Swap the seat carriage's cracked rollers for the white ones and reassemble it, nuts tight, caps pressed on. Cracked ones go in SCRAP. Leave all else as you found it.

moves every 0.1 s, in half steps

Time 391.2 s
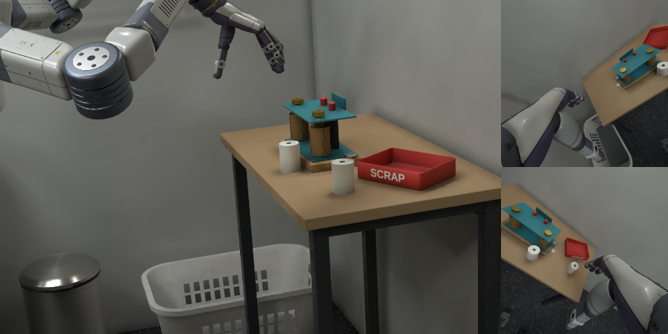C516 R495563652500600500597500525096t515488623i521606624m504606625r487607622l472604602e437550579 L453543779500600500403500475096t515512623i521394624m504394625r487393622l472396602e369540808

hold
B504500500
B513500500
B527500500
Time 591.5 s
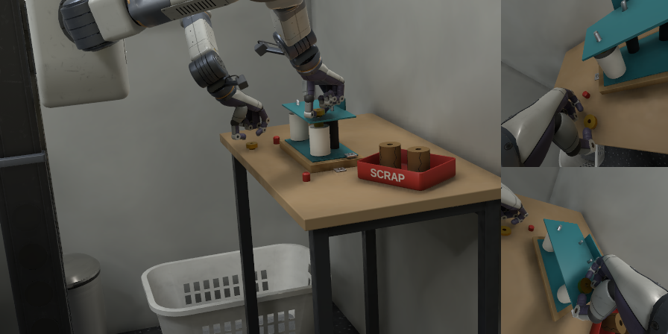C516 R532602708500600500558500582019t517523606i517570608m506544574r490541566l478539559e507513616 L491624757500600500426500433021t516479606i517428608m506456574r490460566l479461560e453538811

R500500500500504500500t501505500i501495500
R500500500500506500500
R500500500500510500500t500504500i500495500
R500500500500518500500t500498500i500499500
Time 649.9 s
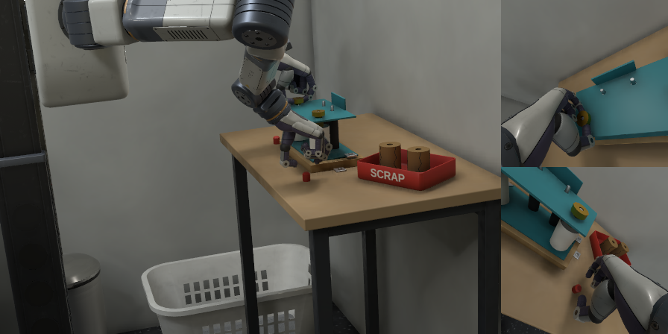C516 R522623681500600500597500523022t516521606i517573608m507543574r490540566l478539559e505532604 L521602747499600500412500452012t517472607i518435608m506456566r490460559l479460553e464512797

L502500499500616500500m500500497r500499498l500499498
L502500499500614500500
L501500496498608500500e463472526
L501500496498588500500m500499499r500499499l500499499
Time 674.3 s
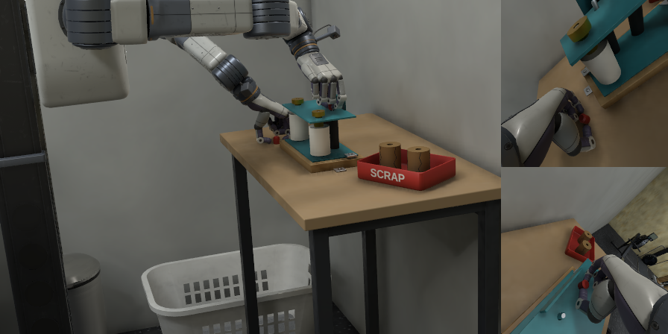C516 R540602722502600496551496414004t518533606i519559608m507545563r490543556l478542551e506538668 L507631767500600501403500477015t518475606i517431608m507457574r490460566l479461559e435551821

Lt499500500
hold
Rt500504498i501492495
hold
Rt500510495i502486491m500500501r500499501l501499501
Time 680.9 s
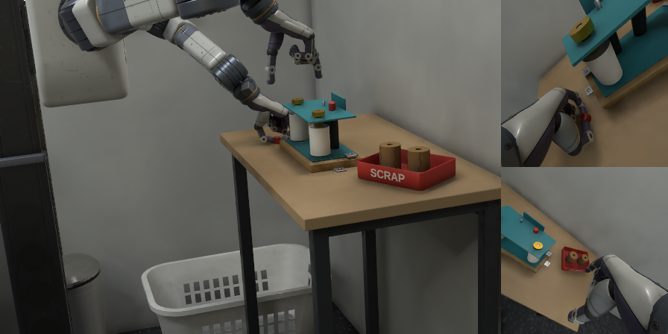C516 R519569664500600499597501525058t514497625i515596626m507544574r490540566l478539559e483516575 L507631767500600500403500475004t519466606i522441608m507455562r490457556l478458551e435551821

hold
L500496500t502490496i499512493
L500488500t503492496i499511493
L500476500500494500500t502493497i499509495
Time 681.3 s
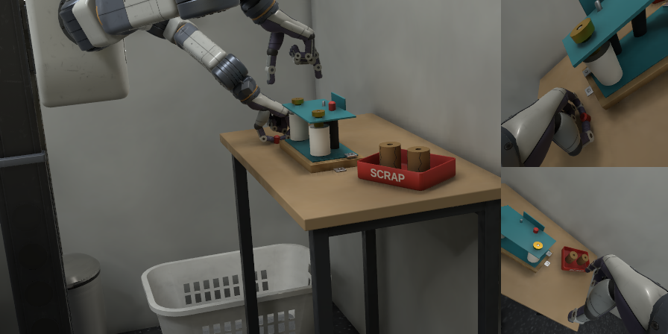C516 R519569664500600499597501525058t514497625i515596626m507544574r490540566l478539559e483516575 L507630767500600500403500475004t520467606i519441608m507455562r490457556l478458551e434550821

L500462500500484500500t501493497i501508495
L502448499500472500500t500494497i501507496
L503436495500464500500t500494498
L508426494500460500500i501506497
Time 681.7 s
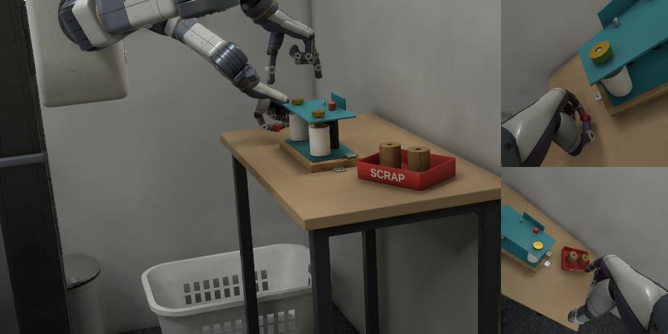C516 R519569664500600499597501525058t514497625i515596626m507544574r490540566l478539559e483516575 L507621767500600500408500460004t520467606i518441607m507455562r490457556l478458551e436549821

L510424490500458500500t500495498e541480481
L513422487500456500500e551476475
L517426479500454500500
L524428475500454502500
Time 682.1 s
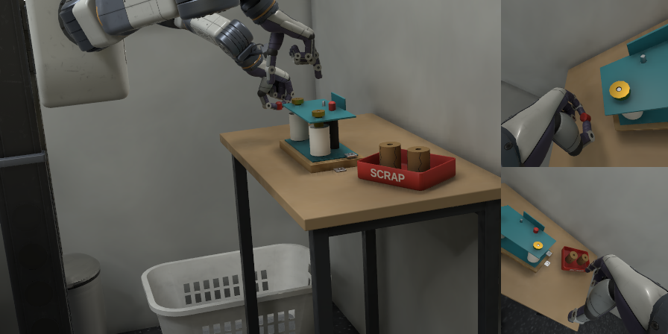C516 R519569664499600499597501525058t514497625i515596626m507544574r490540566l478539559e483516575 L510607764501600499423500436004t520467606i518441608m507455562r490457556l478458551e444545817

L532434468501456502500t499495498
L538440461501456502500
L543452455500456500500e580474430
L549464450500456500500e579456426
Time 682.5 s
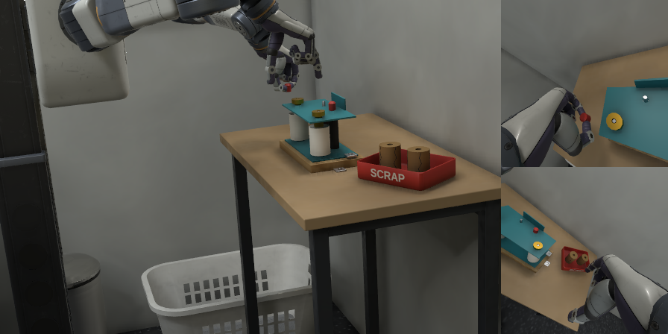C516 R519569664500600499597501525058t514497625i515596626m507544574r490540566l478539559e483516575 L516595757500600499445499416004t519467606i518441608m507455562r490457556l478458551e458542807

L553476447500454500500e579446414
L554490445502456500500e573452408
L554500445502456500500e566460402
Re500500502 L551510448500460500500e555468406
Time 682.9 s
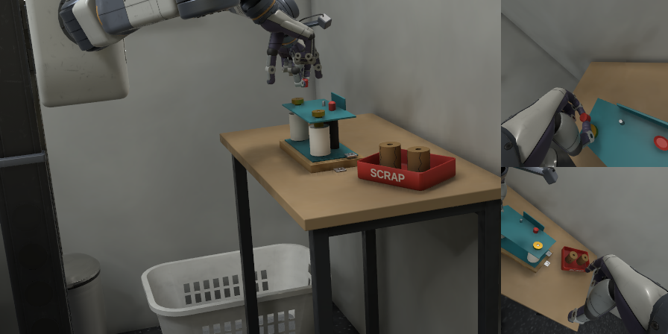C516 R519569664500600499597501525058t514497625i515596626m507544574r490540566l478539559e483515575 L527592747500600500472500404004t519467606i518441608m507455562r490457556l478458551e472533790

L545516455500464500500e543480413
L535516465500470500500e531492429
L527516473500476500500e521502443
L519514480500482498500
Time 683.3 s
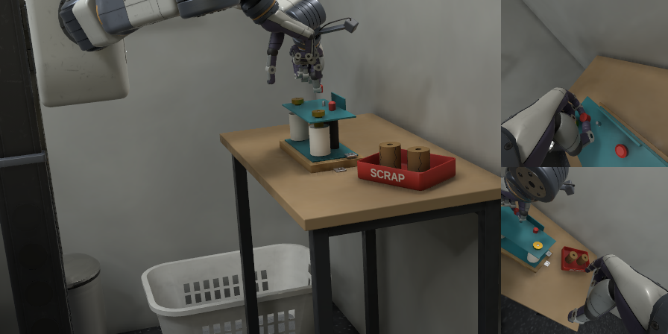C516 R519569664500600499597501525058t514497625i515596626m507544574r490540566l478539559e483515575 L534595740500600500493500400004t519467606i518441608m507455562r490457556l478458551e479531775

L513512487500488498500
L508508492
hold
hold
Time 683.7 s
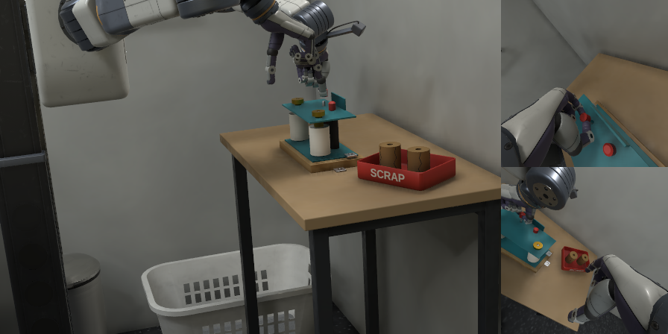C516 R519569664500600499597501525058t514497625i515596626m507544574r490540566l478539559e483515575 L536597738500600500499500400004t519467606i518441608m507455562r490457556l478458551e480532771

hold
L498502501500498498500
L496504501
L496508499500500498500
L498508500500500498500
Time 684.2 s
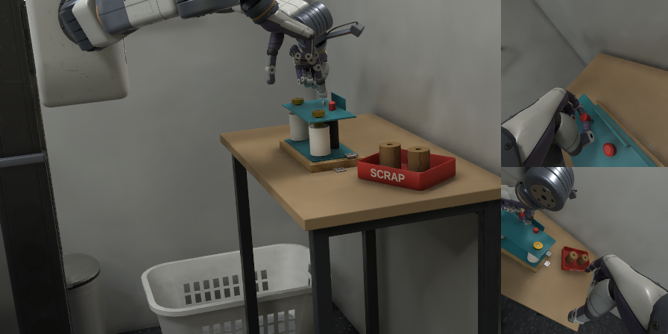C516 R519569664500600499597501525058t514497625i515596626m507544574r490540566l478539559e483515575 L535598738501600501499501400004t519467606i518441608m507455562r490457556l478458551e480533772

L500512500
L500516500
L500520500
L500518500
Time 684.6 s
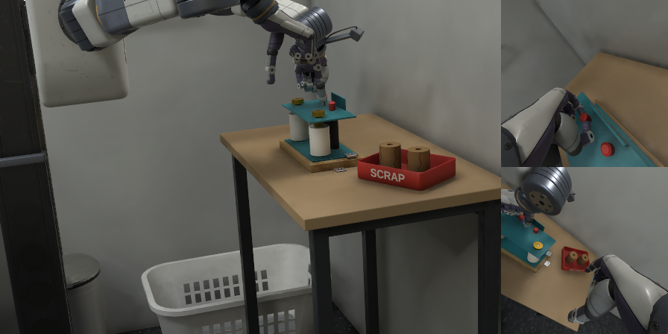C516 R519569664500600499597501525058t514497625i515596626m507544574r490540566l478539559e483515575 L535600738502600501499501400004t519467606i518441608m507455562r490457556l478458551e480534771

L500512500
Lt498495498i501506496
hold
hold
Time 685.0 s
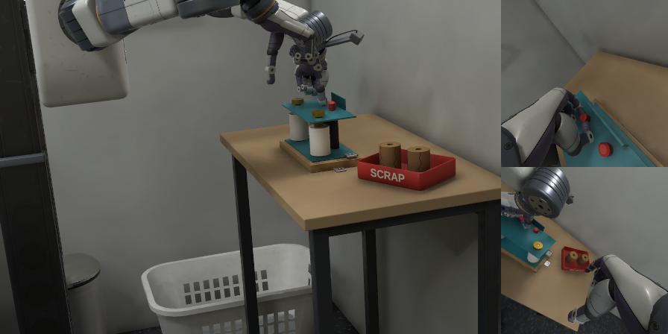C516 R519569664500600499597501525058t514497625i515596626m507544574r490540566l478539559e483515575 L535602738502600501499501400004t518467606i518440607m507455562r490457556l478458551e480535771

L500502500498498500500t501489495i503512493m500500502r500500501l500500501
L500502500498496500500t502481490i504519488
L500506500t503477487i504522484m500500501
L500512500m500500499l501500500
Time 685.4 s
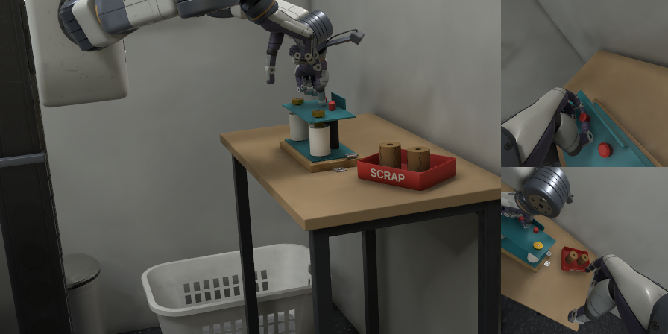C516 R518569664500600499597501525058t514497625i515596626m507544574r490540566l478539559e483515575 L535602738502600500501500400004t517467606i519441607m507455564r490457557l478458552e480535771

L500516500t504476486i505523483r500500499
L500522500l500500499
L500528500
L500532500
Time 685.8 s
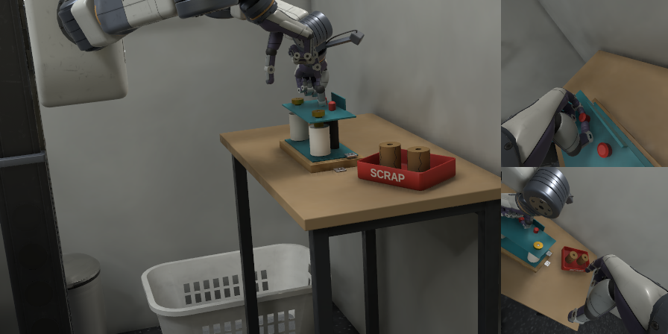C516 R518569664500600499597500525058t514497625i515596626m507544574r490540566l478539559e483515575 L536603738503600500501500400004t518467606i518441607m507455563r490457556l478458551e480536771

L500536500t503476485i505523485
L500534500500500502500t503477487i505522487
L500534500
Lt503478489i504521489
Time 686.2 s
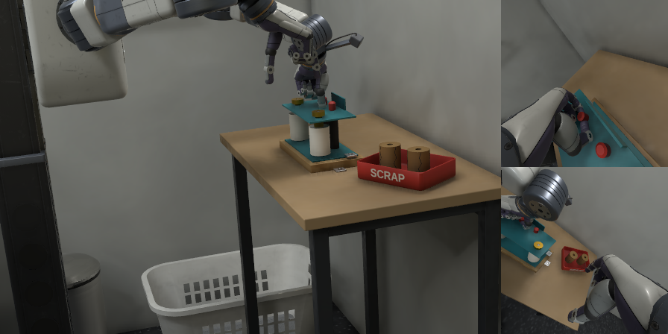C516 R518569664500600499597500525058t514497625i515596626m507544574r490540566l478539559e483515575 L535604738504600501502501400002t518465603i519442604m507455563r490457556l478458551e480537771

hold
hold
L500522500t502481491i503518492
L500514500t502484493i503516494
L500508500t502486494i502514495
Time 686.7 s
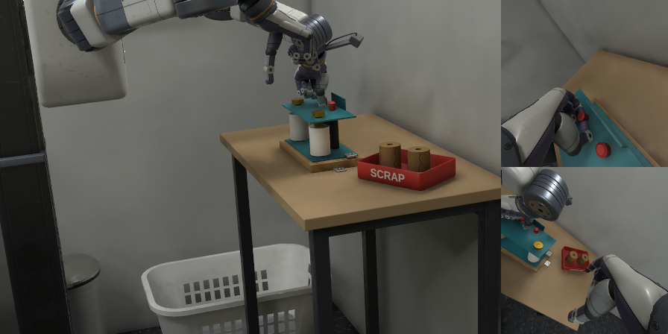C516 R518569664500600499597500525058t514497625i515596626m507544574r490540566l478539559e483515575 L535604738504600501502501400002t517465604i519442605m507455563r490457556l478458551e480537771

L500502500t502488496i502513496m500500499
L500496502t502490497i502511496
L500492502t501490496
hold
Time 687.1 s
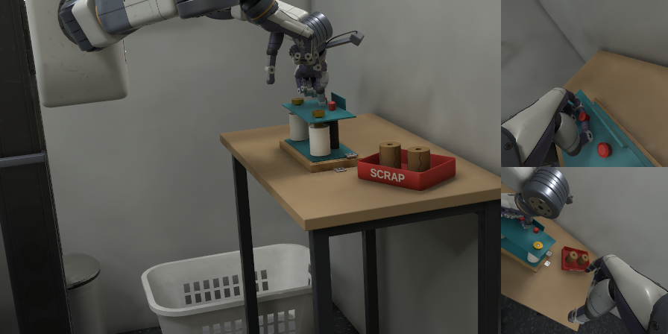C516 R519569664500600499597501525058t514497625i515596626m507544574r490540566l478539559e483515575 L535603738503600500501500400003t518466606i520441608m507455562r490457556l478458551e480536771

L500496500t501491496i501510495
Lt501495498i500507496
Lt501496499i500506497
Lt501496498
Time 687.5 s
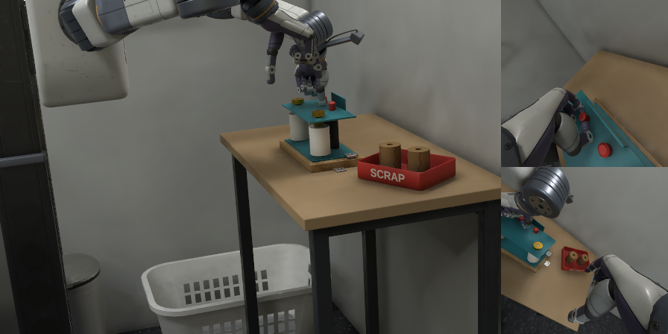C516 R519569664500600499597501525058t514497625i515596626m507544574r490540566l478539559e483515575 L535602738502600500501500400003t518466606i519441608m507455562r490457556l478458551e480536771

hold
hold
L500496500500502500500e503490497
L500490500
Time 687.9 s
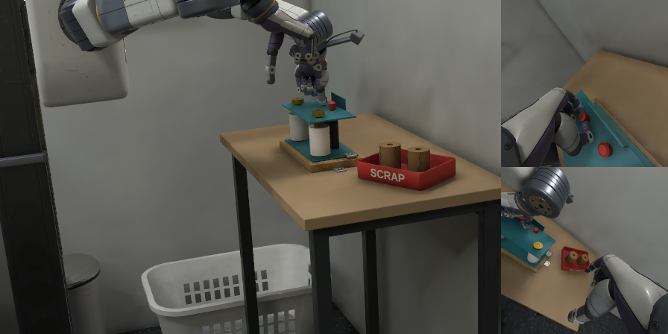C516 R519569664500600499597501525058t514497625i515596626m507544574r490540566l478539559e483515575 L535602738502600500501500400003t518467606i519441608m507455562r490457556l478458551e480536771

L500488500500504500500t500496498i501505497
L500490500m500500501
hold
hold
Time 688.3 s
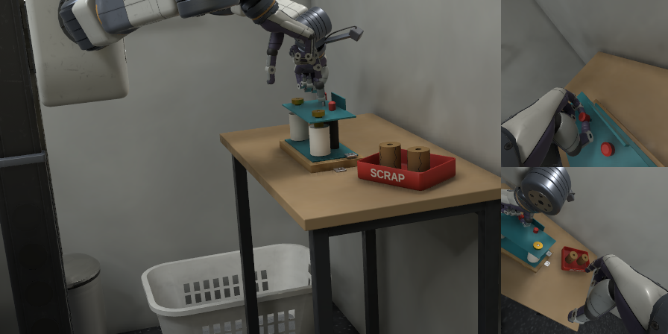C516 R519569664500600499597501525058t514497625i515596626m507544574r490540566l478539559e483515575 L535600738502600500499500400004t518467606i519441608m507455563r490457556l478458551e480534772

hold
L500498500503500503500
L500498500507500506500
L500496498509500506500
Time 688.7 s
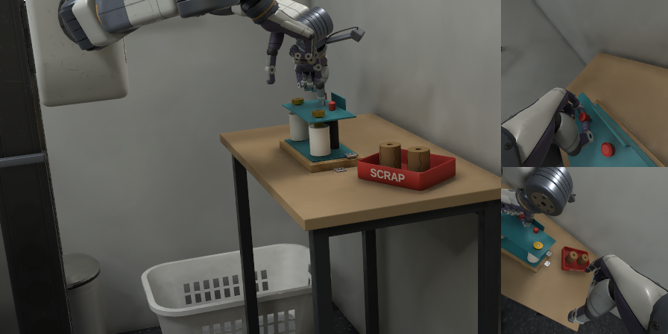C516 R519569664500600499597501525058t514497625i515596626m507544574r490540566l478539559e483515575 L535600738500600503499503400004t518467606i519441608m507455563r490457556l478458551e481534771

L500498498509500506500
L500504498
L500512500
L500518502
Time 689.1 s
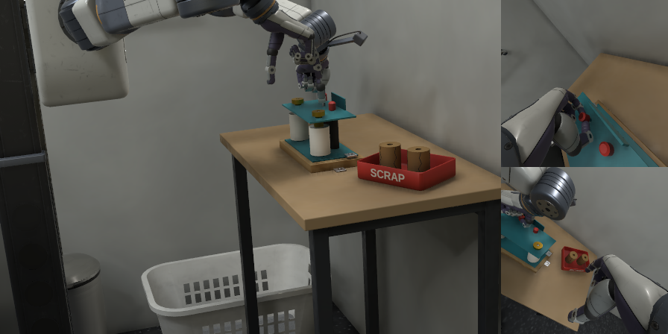C516 R519569664500600499597501525058t514497625i515596626m507544574r490540566l478539559e483515575 L535601738498600506499506400004t518467606i519441608m507455563r490457556l478458551e481534768

L500518502
L500512500
hold
hold
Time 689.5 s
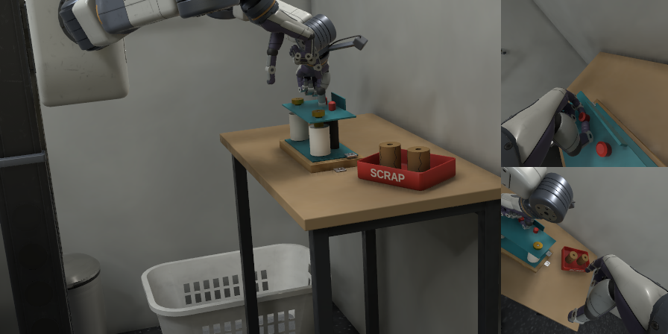C516 R519569664500600499597501525058t514497625i515596626m507544574r490540566l478539559e483515575 L535603738498600506499506400004t518466606i519441608m507455563r490457556l478458551e481536768

Lt500497499r500500501
hold
L500500500500502500500t499498500i500503499r499500500
L500500500500504500500t500499500i500500501r500500499
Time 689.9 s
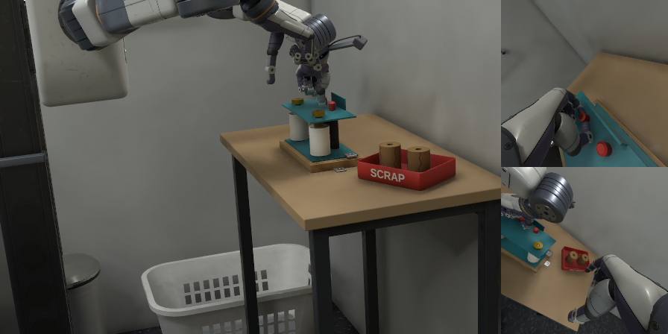C516 R519569664500600499597501525058t514497625i515596626m507544574r490540566l478539559e483515575 L535603738498600506499506400004t517467606i518441608m507455563r490457557l478458551e481536768

L500502500500506502500t500502500i500498500
L500502500t501505501i500496499
Lt500508500i499492499m500501503r500501502l500501501
Li499492500m500501507r500503503l501503503
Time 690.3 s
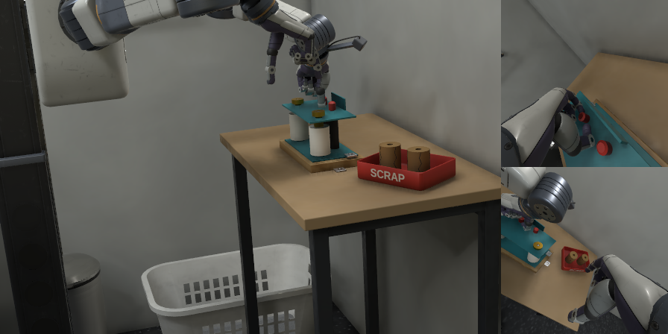C516 R519569664500600499597501525058t514497625i515596626m507544574r490540566l478539559e483515575 L535603738497600506496505400014t518473607i518434607m507456565r490458557l478459552e481535768

L502492500499498498500t499503499i499496500m500502507r500502506l500501504
L504478501495496497500m500500506r500501504l501501503
L504470501493496496500m500500504
L504470501493498496500r500500502l500499503
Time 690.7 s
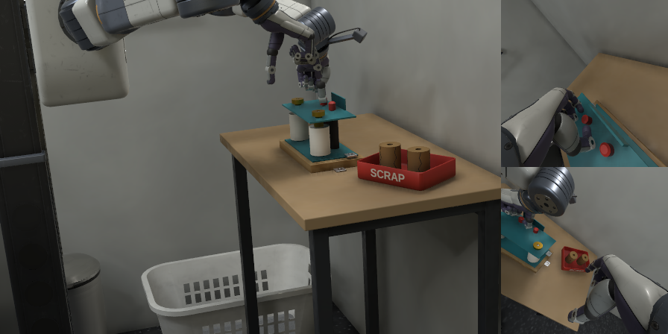C516 R519569664500600499597501525058t514497625i515596626m507544574r490540566l478539559e483515575 L536599738499600502498502400016t517475606i517431607m507457573r490460562l479461555e481534770

L502478500495498497500m500500502l500500503
Lr500500502l500500503
Lr500500502
Lr500500502
Lr500500502l501500501
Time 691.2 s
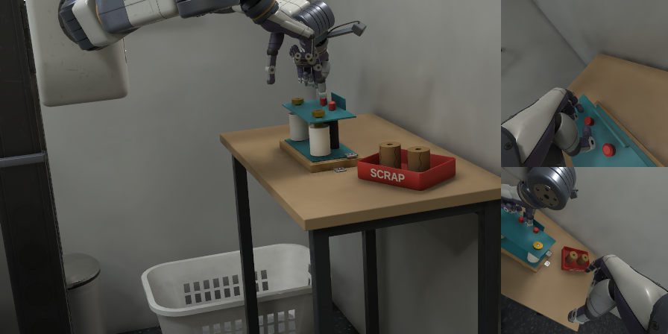C516 R519569664500600499597501525058t514497625i515596626m507544574r490540566l478539559e483515575 L536597738500600501499501400016t517475606i517431607m507456574r490460565l478460559e481533771

Lt501495500i501505500
L500500500500498500500
L500500500498496501500i500505500
Li500505500
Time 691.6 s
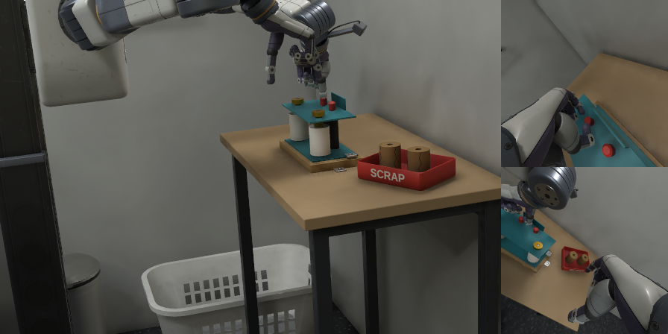C516 R519569664500600499597501525058t514497625i515596626m507544574r490540566l478539559e483515575 L536597738500600500501500400008t518470606i518437608m507456574r490460566l479460559e481533771

Lt500499500i500505500
Lt500498500i501505500
Lt500497500i501505500
Lt500496500i501505500
